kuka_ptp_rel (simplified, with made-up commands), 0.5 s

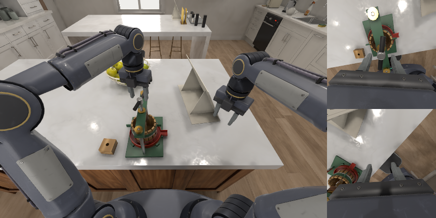R joints -32 4 -22 98 -19 83 59, 381 -239 278, 0 0 -100, -72 -70 0, 53. L joints -13 26 21 72 -26 94 17, 466 101 317, 0 0 -100, -29 -96 0, 52. Torso joints 589. Base. Head 0 47. Camera 52 -1 682, 68 0 -73, 0 -100 0

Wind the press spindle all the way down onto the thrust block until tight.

L: PTP_REL {A1 1.08, A2 -0.12, A3 -0.41, A4 4.50, A5 -0.28, A6 -4.68, A7 0.06}
